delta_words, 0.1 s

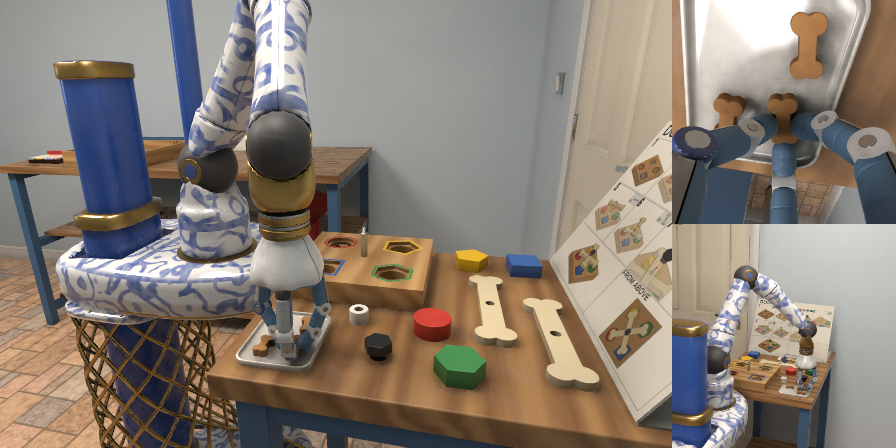R -64 315 480, 0 100 0, 85 0 -53, 12, tips 0 -14 147, 12 7 147, -12 7 147. Base. Camera 336, -1 31 95, 100 2 0

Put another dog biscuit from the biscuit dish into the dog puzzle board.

R right 0 close 12t500504498i496498497m506497496 B500500500
